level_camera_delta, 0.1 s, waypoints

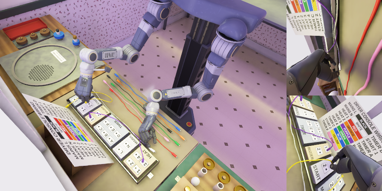R -242 815 610, -6 100 2, -16 1 -99, 0, tips 14 37 125, 16 54 126, 7 44 68, -10 42 60, -21 41 54. L 99 888 407, 44 57 -69, 83 3 55, 11, tips 15 -29 125, 15 -65 126, 7 -44 75, -10 -40 66, -21 -39 59. Base. Camera 920, 5 78 63, 100 -7 0

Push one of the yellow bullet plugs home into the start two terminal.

R496496505496514479500t501509498i501492498m500500500r500499500l501499500 L500500500500500500501t500500500i500500500m500500500r500500500l501500500 B500500500
